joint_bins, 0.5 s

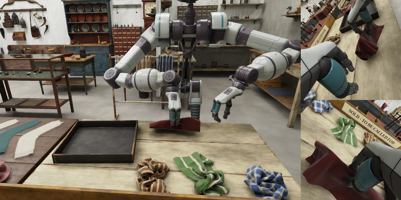R joints 49 42 -61 125 17 -85 66, 559 -86 876, -1 0 -100, 100 2 -1, 1, tips 22 46 153, 30 66 154, 6 68 154. L joints 77 61 -83 118 71 -44 -3, 569 157 924, 1 0 -100, -50 86 0, 35, tips 22 -30 153, 30 -85 155, 6 -86 155. Torso joints 533. Base. Camera 1575 -107 1402, -93 -11 -36, -11 99 -2

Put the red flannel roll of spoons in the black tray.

131 130 133 134 135 122 126 0 128 128 128 128 128 128 128 128 128 128 128 128 128 128 128 128 75 128 128 128 128 128 128 128 128 128 128 128 128 128
